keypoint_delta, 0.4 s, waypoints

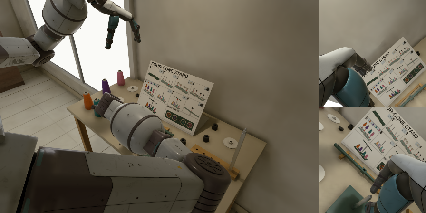R -108 675 711, 16 99 2, 52 -10 85, 12, tips 22 36 153, 24 81 155, 9 55 82. L -151 308 846, 0 100 0, -79 0 -61, 119, tips 21 14 152, 30 -130 154, 6 -130 154. Base. Camera 789, 1 61 79, 100 -1 0

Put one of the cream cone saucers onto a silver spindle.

R500489499498500496502500504t500497500i500502500m500498511 L500500500 B500500500
